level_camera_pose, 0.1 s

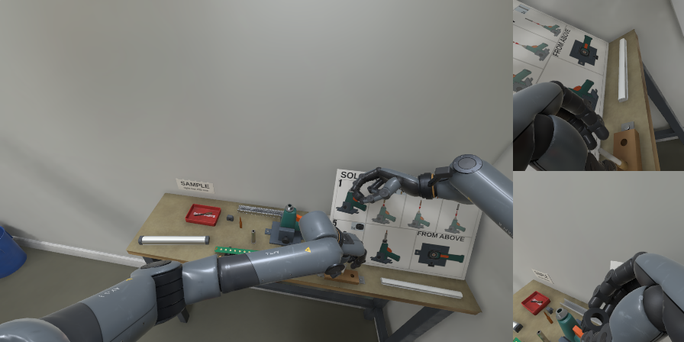R 286 445 445, -80 58 -15, -19 0 98, 23, tips 16 27 124, 25 67 124, 6 66 124, -14 43 56. L 260 630 344, 7 100 2, -96 7 -25, 22, tips 17 -28 123, 25 -67 124, 6 -66 125, -13 -40 67. Base. Camera 709, 0 63 78, 100 0 0
R571611361420558485481500598023t500500500i500500500m500500500r500500500 L565658336507600502404507475022t500500500i500500500m500500500r500500500 B500500500

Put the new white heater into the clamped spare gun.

R571611361420558485481500598008t501515496i500492498m500492497 L565660336507600502404507475016t500497500i500503500m500502500
